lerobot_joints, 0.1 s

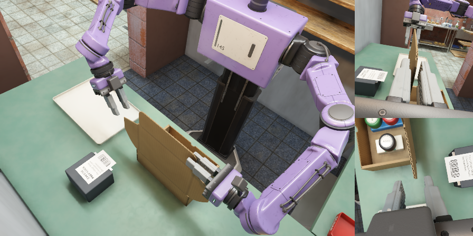R joints 103 45 78 82 -33 -82 -31, 587 -151 244, 4 50 -86, 100 -8 0, 31. L joints 96 39 59 56 53 -99 101, 611 158 295, -8 -100 0, -100 8 0, 15. Torso joints 833. Base. Camera 943 289 886, -54 -33 -77, -62 78 10
{"right_j1.pos": 102.7, "right_j2.pos": 44.7, "right_j3.pos": 77.5, "right_j4.pos": 82.2, "right_j5.pos": -33.1, "right_j6.pos": -81.6, "right_j7.pos": -31.0, "right_grip.pos": 33, "left_j1.pos": 95.8, "left_j2.pos": 39.1, "left_j3.pos": 59.5, "left_j4.pos": 56.5, "left_j5.pos": 52.5, "left_j6.pos": -99.0, "left_j7.pos": 100.6, "left_grip.pos": 16, "t1.pos": 833.1, "forward.pos": 0.0, "left.pos": 0.0, "turn_left.pos": 0.0}

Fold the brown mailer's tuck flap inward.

{"right_j1.pos": 102.7, "right_j2.pos": 44.7, "right_j3.pos": 77.5, "right_j4.pos": 82.2, "right_j5.pos": -33.1, "right_j6.pos": -81.6, "right_j7.pos": -31.0, "right_grip.pos": 33, "left_j1.pos": 95.8, "left_j2.pos": 39.1, "left_j3.pos": 59.5, "left_j4.pos": 56.5, "left_j5.pos": 52.6, "left_j6.pos": -99.0, "left_j7.pos": 100.6, "left_grip.pos": 12, "t1.pos": 833.1, "forward.pos": -0.1, "left.pos": 0.0, "turn_left.pos": 0.0}
